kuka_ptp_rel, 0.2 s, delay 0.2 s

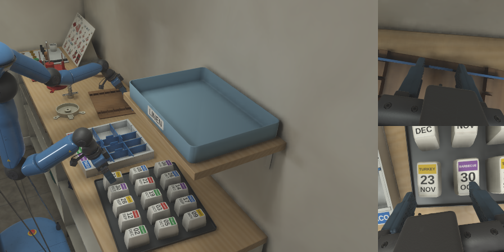R joints 30 -7 135 12 -107 -24, 397 -350 110, 39 0 -92, -1 -100 0, 94. L joints 18 43 48 16 -60 -29, 772 381 63, 56 -7 -82, -12 -99 0, 55. Torso joints 712. Base. Camera 21 -1544 1141, 45 71 -54, 86 -51 6

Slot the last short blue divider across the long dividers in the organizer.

L: PTP_REL {A1 -0.01, A2 0.02, A3 -0.08, A4 0.01, A5 0.08, A6 -0.01}
L: GRIP(40.9)
